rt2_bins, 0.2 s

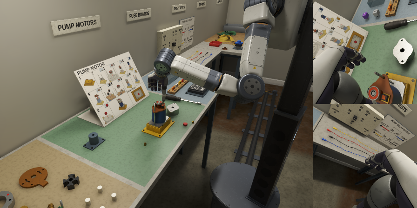R 305 -469 497, 0 0 -100, 100 0 0, 96, tips 15 -12 123, 21 106 124, 4 106 125, -13 107 122, -28 104 102. L 337 498 177, 3 -2 -100, -84 54 -3, 88, tips 15 3 124, 21 -99 126, 4 -100 125, -12 -100 122, -28 -99 105. Camera -264 1165 608, 60 -64 -48, -73 -69 0

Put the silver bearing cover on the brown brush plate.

0 128 128 128 128 128 128 0 128 128 128 128 128 128 128 128 128 128 128 128 128 128 128 132 111 123 129 129 156 33 128 128 129 128 128 128 128 128 128 128 128 128 128 128 128
